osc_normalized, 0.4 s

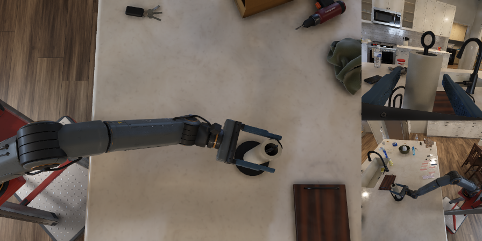R 648 722 239, 86 50 0, 50 -86 1, 91. Camera 528 446 1263, -15 14 -98, 70 71 0

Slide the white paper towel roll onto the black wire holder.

[-0.018, -0.008, 0.009, 0.000, 0.000, 0.000, -0.64]
